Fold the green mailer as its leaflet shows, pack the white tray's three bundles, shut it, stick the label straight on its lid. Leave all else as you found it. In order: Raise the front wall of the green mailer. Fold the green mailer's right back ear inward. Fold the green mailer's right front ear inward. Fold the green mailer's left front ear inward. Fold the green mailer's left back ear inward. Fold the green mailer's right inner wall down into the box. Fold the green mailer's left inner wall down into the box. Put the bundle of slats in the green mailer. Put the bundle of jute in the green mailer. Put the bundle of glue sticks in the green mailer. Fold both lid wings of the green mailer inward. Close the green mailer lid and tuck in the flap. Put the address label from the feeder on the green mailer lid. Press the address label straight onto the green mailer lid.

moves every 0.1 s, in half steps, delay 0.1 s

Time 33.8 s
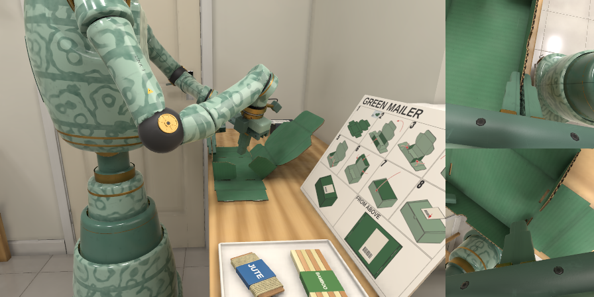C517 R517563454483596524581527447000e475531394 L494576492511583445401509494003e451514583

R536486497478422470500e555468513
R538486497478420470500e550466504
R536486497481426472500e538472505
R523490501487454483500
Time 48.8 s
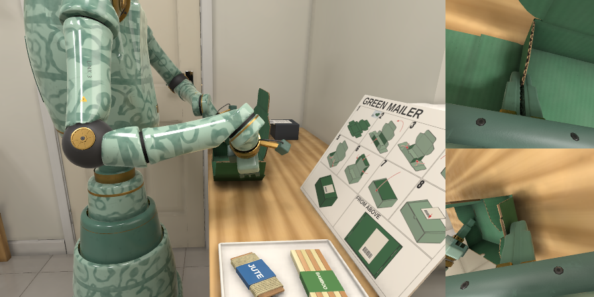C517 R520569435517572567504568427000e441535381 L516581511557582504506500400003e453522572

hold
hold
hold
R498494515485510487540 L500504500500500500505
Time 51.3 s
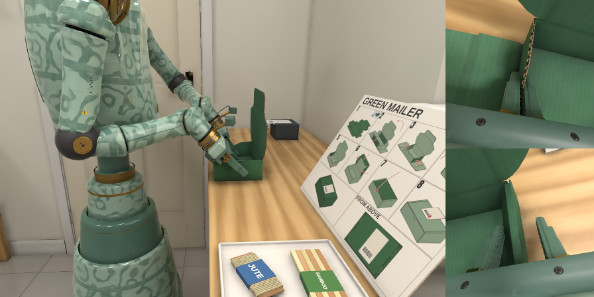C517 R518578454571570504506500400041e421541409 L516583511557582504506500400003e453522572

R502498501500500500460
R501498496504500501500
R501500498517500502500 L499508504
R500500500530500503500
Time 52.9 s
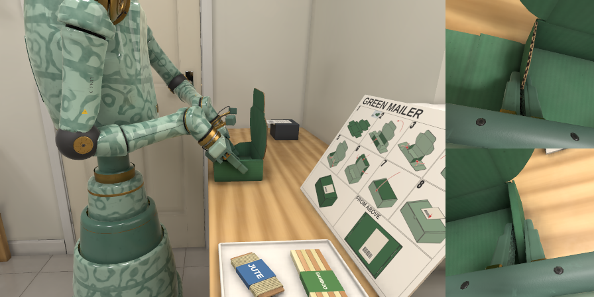C517 R518578454571570506505503400013e421541409 L516583510557582504506501400003e453522571

R500502502534500504500
R499502504534500504500
R499502504523498502500
R500502502509498502500
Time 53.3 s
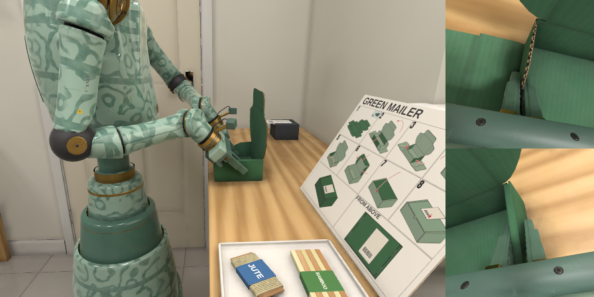C517 R518578455570569518505520402016e420541404 L516583510557582504506501400003e453522571

R500504502494498499500
R500504500475498500500
R500502500467498498500
R500502500477498499500
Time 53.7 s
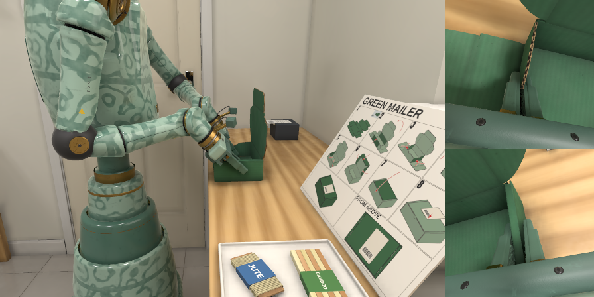C517 R518578454571570505506502400013e420541409 L516583511557582504506501400003e453522571

R500502500492500500500
hold
hold
hold
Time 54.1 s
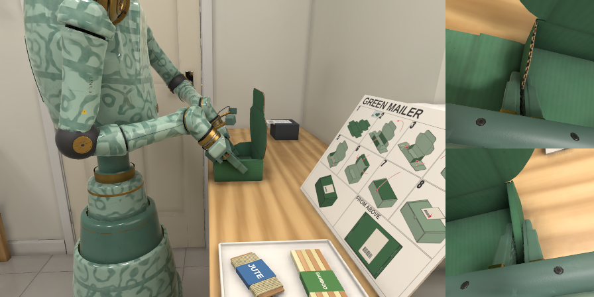C517 R518578454571570505506501400011e420541410 L516583510557582504506501400003e453522571

R500502502515500502500e505500478
R501502504532500503500
R501502504538500503500
R499502504538498505500
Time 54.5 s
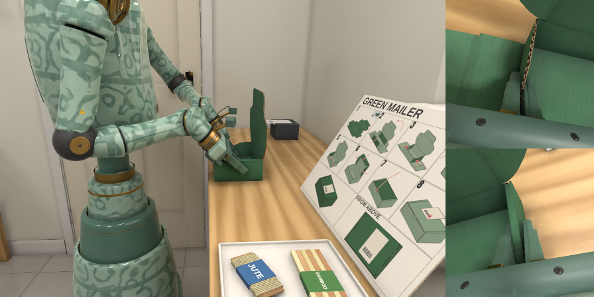C517 R518578455570569517505519402016e420541405 L516583511557582504506501400003e453522571

R501502504528498503500
R500502502513498501500
R500502502494498501500
R500504500479498499500
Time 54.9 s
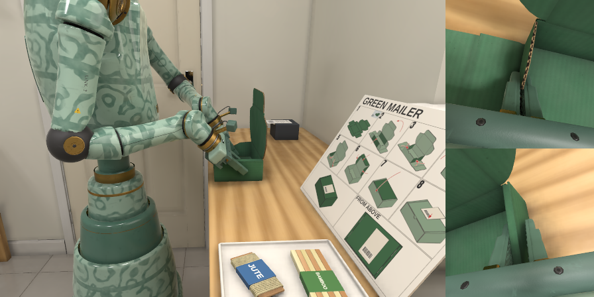C517 R518578455570569519505521402017e420541403 L516583511557582504506501400003e453522571

R500504500469498499500
R500502500467498498500
R500502500479498499500
hold
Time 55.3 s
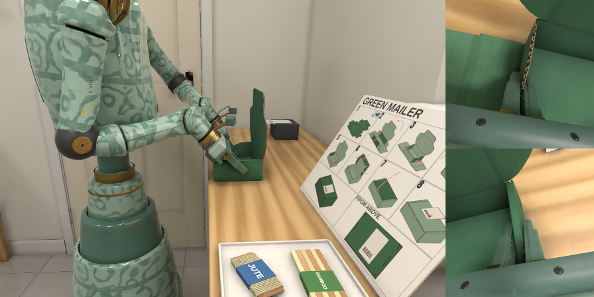C517 R518578454571571504506500400010e421541410 L516583511557582504506501400003e453522571

hold
hold
R500508502500500500497
R500516502
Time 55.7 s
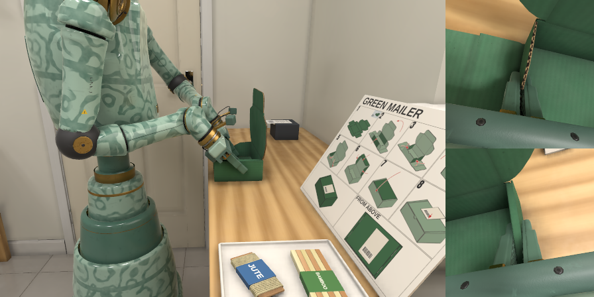C517 R518578454571570504506500400009e421541410 L516583511557582504506501400003e453522571

R500524502
R500530502500500502507
R500532502
R502526501
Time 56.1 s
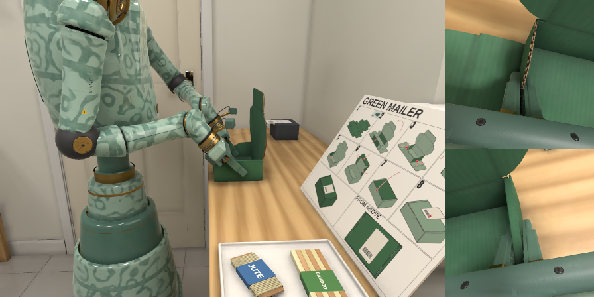C517 R518581454570571504505500400010e421541410 L516583511557582504506501400003e453522571

R502524501
hold
hold
hold
hold
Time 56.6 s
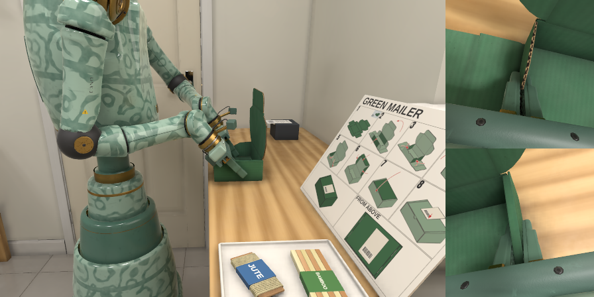C517 R518581454569572503505500400010e421541410 L516583511557582504506501400003e453522571

R504514501501500496490 L496498499498500500513
R504508501 L487484499e499494511
L469452499e493490520
L454424499e485492524
L446410497e482496521
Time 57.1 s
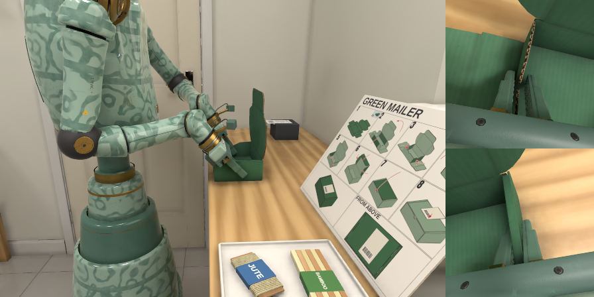C517 R518581454569572504506500400009e421542410 L511577510557582504506500400016e451521575

L451416502497500503500e483492523
R504506501 L473448533477502514500
L500480566455506526500
R504504501503500495500 L513496585444508530500
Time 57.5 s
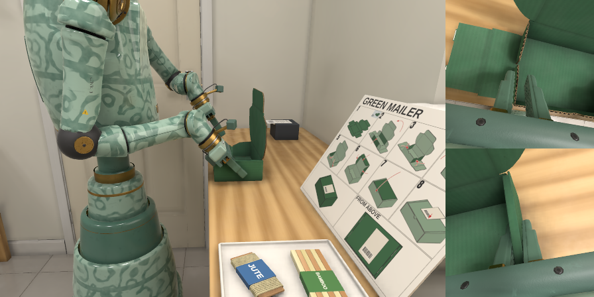C517 R518581454569572504506500400009e421541410 L503563514552585493505489401016e446512588

R504504499505500495500 L519500586441510529500
R504504499511500495500e503498479 L524508581447510526500
R503504497516502496500 L531518577453510520500
R503504497516502496500 L533532576459510516500
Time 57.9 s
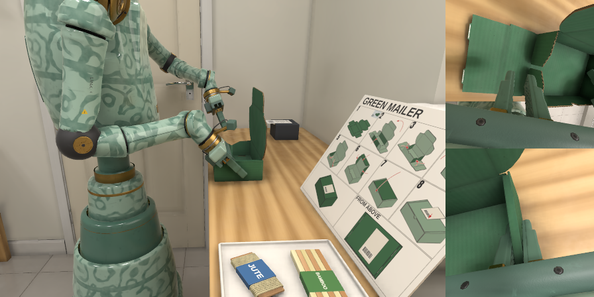C517 R518581454569572508506504400009e421541407 L507564532532584457505453412016e437497601

R503502497516500496500 L532540579459510516500
R504502499511500495500 L520556565466508511500
L507574546476504502500
L498564525
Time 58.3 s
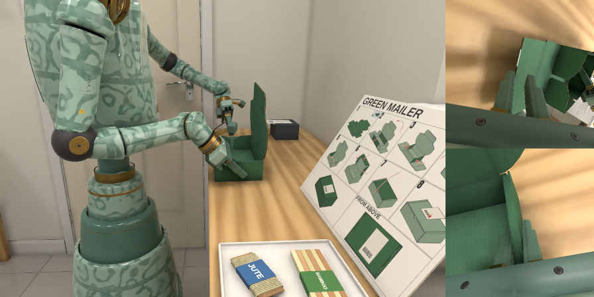C517 R518581454569572513506513401009e421541404 L512574546521572434505431427016e439504598

L499530511498500499500
hold
hold
L499508496500500500484
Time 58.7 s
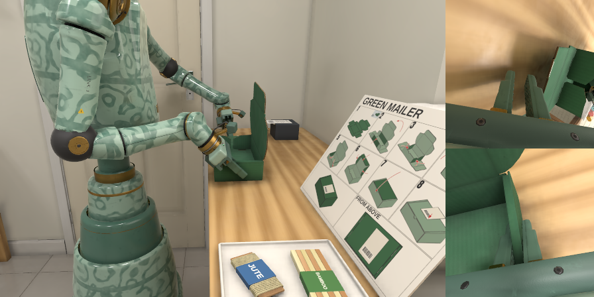C517 R518581454569571513506513401009e421541404 L512580549522570431504429430016e439506596

L501514489
L510512475498500500500
L518508463496500501500
R502506501495500495500 L519506460494500499500
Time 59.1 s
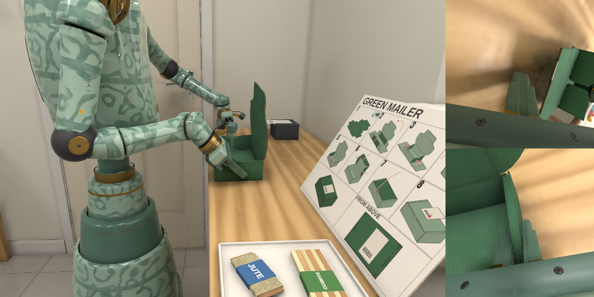C517 R518581454569571513506513401009e421541404 L514582545521569431504428430000e441509593

R503508503486500495500 L517502467
R503510503482500494500 L510486475500498500500
R503510503484500494500 L506468476504498501500
L502456475508500500500
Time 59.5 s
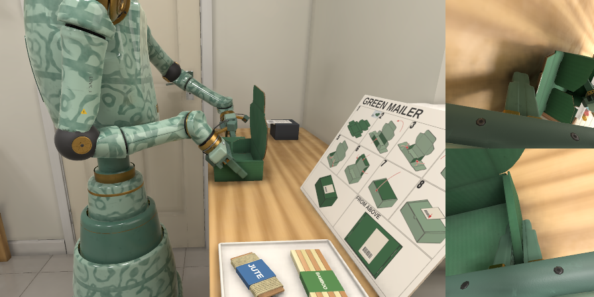C517 R518581454569572505506501400009e421541409 L516580538522568430505428431000e443509592

L501450469508500498500
L498450466507498496500
R502510500499502494500 L497454464505496497500
R502510500499502494500 L496472474
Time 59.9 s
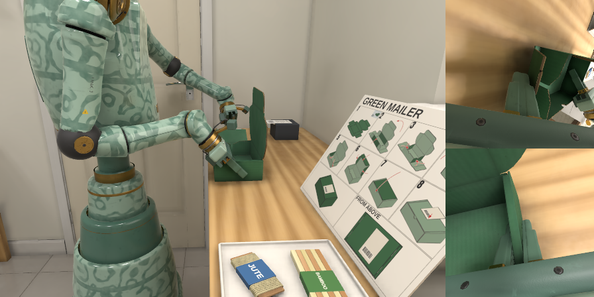C517 R518581454569572505507501400009e421541410 L516571532524571434504431427000e443503596

hold
L500500498500500500500
hold
hold
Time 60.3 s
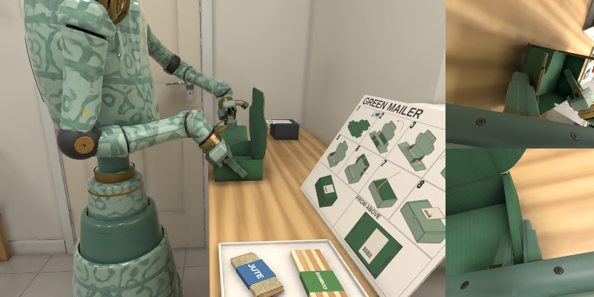C517 R518581454569572504507500400009e421541410 L516569530525572435505432427000e443502597

L501496489515492492540
L501490477529484483540
L501482463532484478533
L504482456528486479500
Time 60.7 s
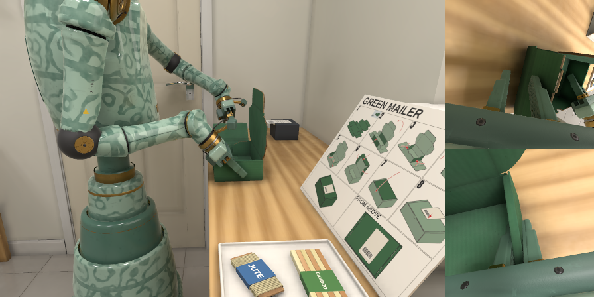C517 R518581454569572504507500400009e422541410 L516568527535577447505442419044e444500598

L505486453526488479500
L505488453526488479500
L505492453528488479500
L504498456531490476500
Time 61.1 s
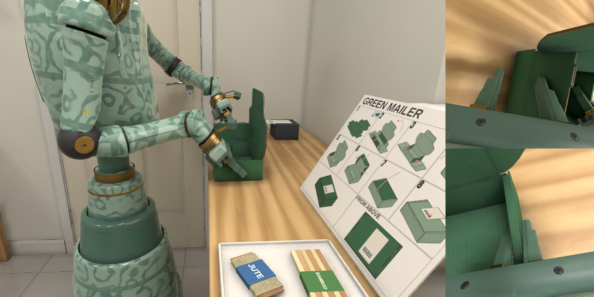C517 R518581454569572504506500400009e421541410 L516565518550579466505458409044e446509591

L503506460535490475500
L502512467541492473500e515556436
L501516479544496477500
L500524490543498483500
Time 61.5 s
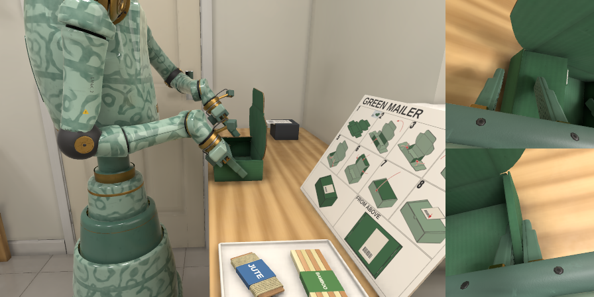C517 R518581454569572504506500400009e421541410 L517567511566574491506483402044e448520579

L500534498531498492500
L498540500514500499500
L499544504
L498546507
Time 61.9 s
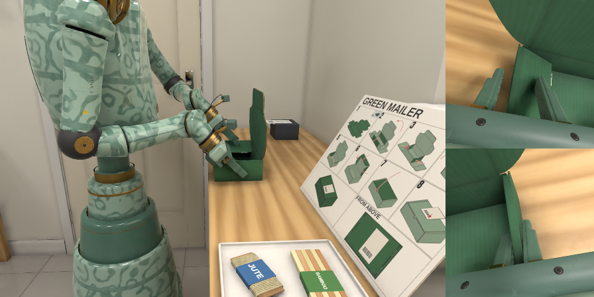C517 R518581454569572504506500400009e421541410 L517573510571570504506500400045e448524573

L499534504e501502498
hold
hold
hold
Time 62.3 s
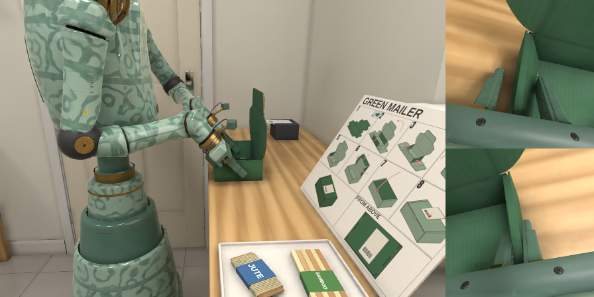C517 R518581454569572504506500400009e421541410 L516578511571571504506500400045e448525572

L502500500500500500460
L502496500500500500460
L502496500500500500462
L503498505498498500500
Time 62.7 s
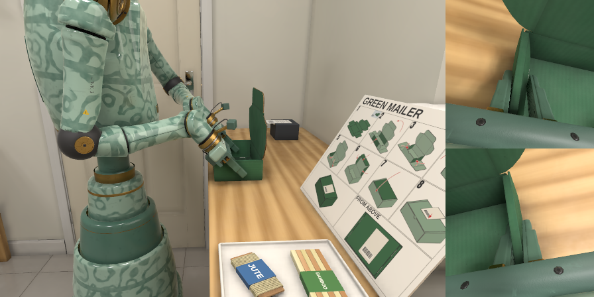C517 R518581455569572505506500400009e421541410 L516578510570571503506499400020e448524573

L502500501484498500500
R503510497 L502500500468500497500
L501500496466500496500
L499498494470500497500
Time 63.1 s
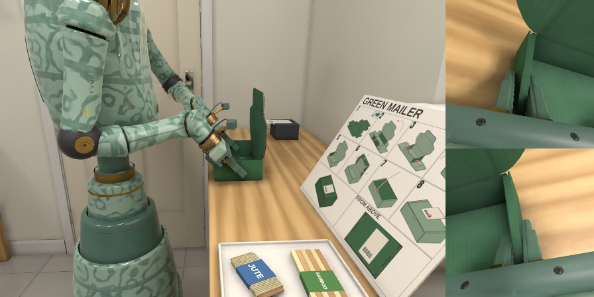C517 R518581455569572504506500400009e421541410 L517578511571569492507481402016e445523577

L499498494479502499500e494488518
L499498494492502500500
L499500496507502502500
L499500496519502503500
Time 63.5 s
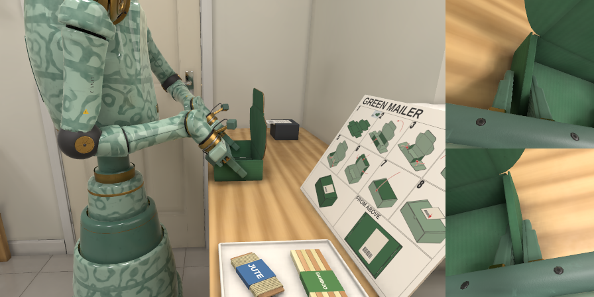C517 R518581455569572504506500400009e421541410 L517578511572569490507478403017e445522578

L500500498532502503500
L500500498533502502500
L500500498523502502500
hold
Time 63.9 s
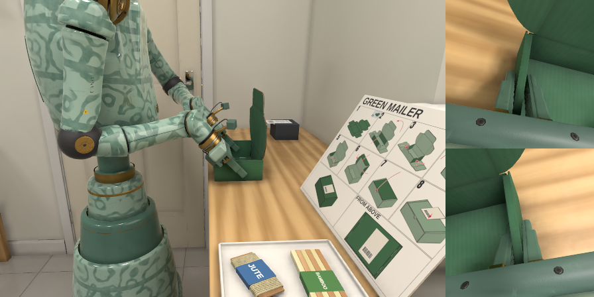C517 R518581455569572504506500400009e421541410 L517577510571571504507499400014e447525572

hold
hold
hold
L501502498484500500500e500488518
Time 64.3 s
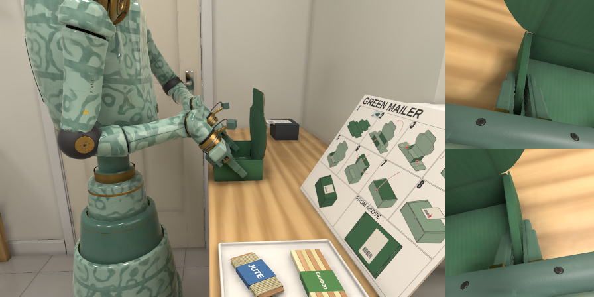C517 R518581455569572504506500400009e421541410 L516578511571571504506499400013e447525572

L501502496465500498500
L500502492460500497500
L498502492463502499500
L498502492475502500500
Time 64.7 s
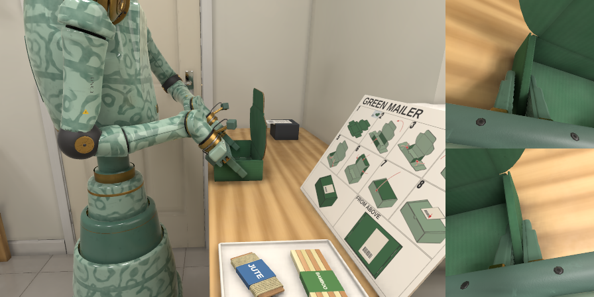C517 R518581454569572504505500400009e421541410 L517577511572568489507477403017e445522579

L499504494488502503500
L499504496507502502500
L499504496522502505500
L500504498532502504500e524508471
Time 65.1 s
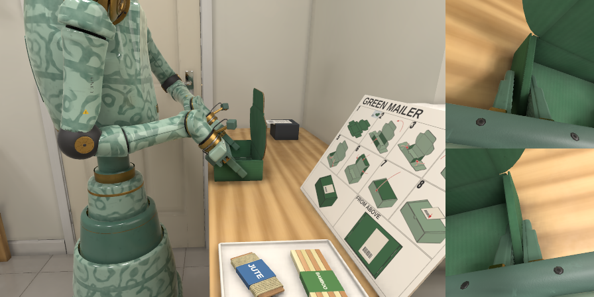C517 R518581454569572504505500400009e421541410 L517577511572569493507483402015e445523577

L500502498534502504500
L500502498523502502500
hold
hold
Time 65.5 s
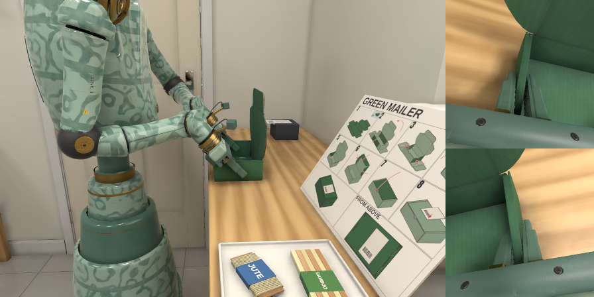C517 R518581454569572504506500400009e421541410 L517577511571570505507500400012e448524572

hold
hold
L501502496482500500500
L501502494465500498500
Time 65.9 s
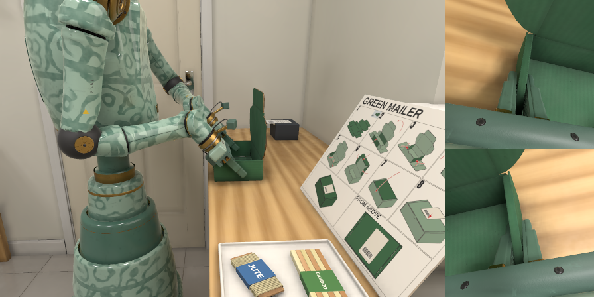C517 R518581454569572504506500400009e421541410 L517577511571570502507495400010e447524574

L498502492459502500500
L498502492461502499500e486480536
L499504494473502500500e492486525
L499504494488502503500
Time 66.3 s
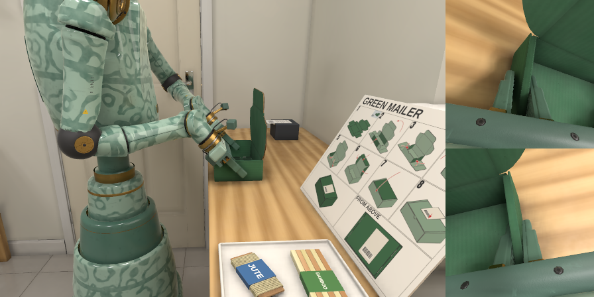C517 R518581454569572503505500400010e421541410 L517577510573567487507474404018e445521579

L497506497505502505500
L497506497520502505500
L500506498532502504500
L500504498536502505500
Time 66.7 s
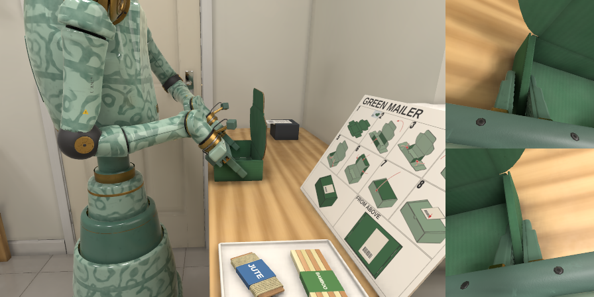C517 R518581454569572504505500400009e421541410 L517577511572570498507490401012e447523575

L500502498522502505500
L500502498507502502500
hold
hold
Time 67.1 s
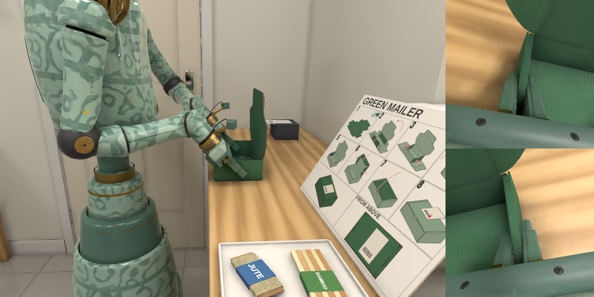C517 R518581454569572504506500400009e421541410 L517577511571571505507500400009e448525572

L501510496500502500497
L501516496e506498499
L499524496
L499530496499500502507
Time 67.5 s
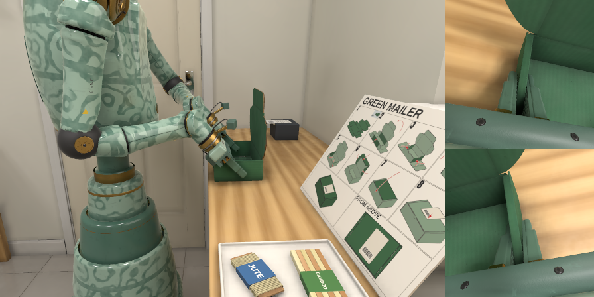C517 R518581454569572504506500400009e421541410 L517578511571570505507501400009e449524572

L499534496
L501524498
L501522496
hold
